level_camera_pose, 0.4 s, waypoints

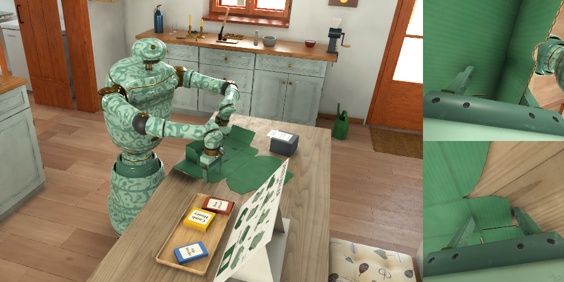R 38 878 1323, 5 100 6, -60 8 -80, 80. L 41 867 1600, -28 96 5, -77 -26 58, 78. Base. Camera 893, 2 47 88, 100 -4 0
R509719581505600506440508420080 L510717650472596505423474558078 B500500500

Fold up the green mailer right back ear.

R511720582505600506440508421080 L510720650469595508424471558081
